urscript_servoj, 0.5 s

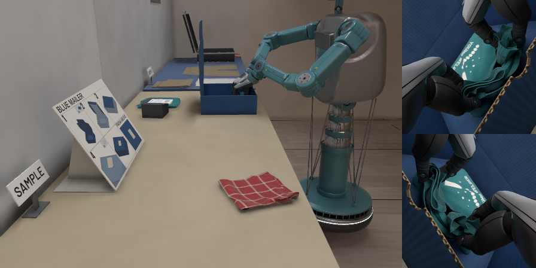R joints 84 27 -104 95 35 -53 72, 555 -64 40, 7 0 -100, 94 34 6, 4, tips 16 35 124, 21 54 126, 3 54 125. L joints 50 20 -56 94 21 -70 37, 556 55 40, 7 0 -100, -94 34 -6, 1, tips 17 -40 125, 16 -58 125, 4 -54 126. Torso joints 296. Base. Camera 672 1845 503, 5 -94 -34, -100 -5 -2
servoj([1.4724, 0.4702, -1.8103, 1.6566, 0.6030, -0.9246, 1.2486]) # right
rq_move(245) # right
set_thumb([0.016, 0.035, 0.124]) # right
set_index([0.021, 0.054, 0.126]) # right
set_middle([0.003, 0.054, 0.125]) # right
servoj([0.8709, 0.3448, -0.9823, 1.6408, 0.3591, -1.2207, 0.6445]) # left
rq_move(252) # left
set_thumb([0.017, -0.040, 0.125]) # left
set_index([0.016, -0.058, 0.125]) # left
set_middle([0.004, -0.054, 0.126]) # left
set_torso([0.296])
set_base([0.000, 0.000, 0.0000])

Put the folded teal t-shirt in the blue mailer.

servoj([1.4734, 0.4578, -1.8080, 1.6318, 0.6155, -0.9161, 1.2362]) # right
rq_move(223) # right
set_thumb([0.015, 0.033, 0.125]) # right
set_index([0.021, 0.062, 0.125]) # right
set_middle([0.004, 0.062, 0.125]) # right
servoj([0.8791, 0.3343, -0.9817, 1.6161, 0.3629, -1.2122, 0.6373]) # left
rq_move(227) # left
set_thumb([0.014, -0.032, 0.124]) # left
set_index([0.021, -0.060, 0.125]) # left
set_middle([0.004, -0.061, 0.125]) # left
